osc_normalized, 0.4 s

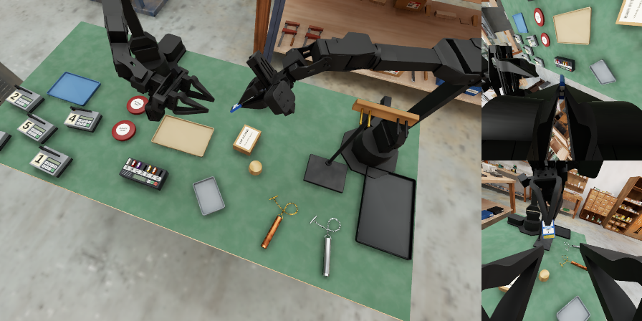R 321 -36 326, -9 95 -29, 92 18 34, 46. L 283 41 325, 37 -65 -66, 13 74 -66, 5. Camera 603 176 779, -37 -16 -92, -41 91 1

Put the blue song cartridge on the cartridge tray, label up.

[-0.080, 0.034, 0.070, 0.055, 0.072, 0.013, -0.38, 0.012, -0.014, 0.008, -0.032, -0.034, -0.006, 1.00]
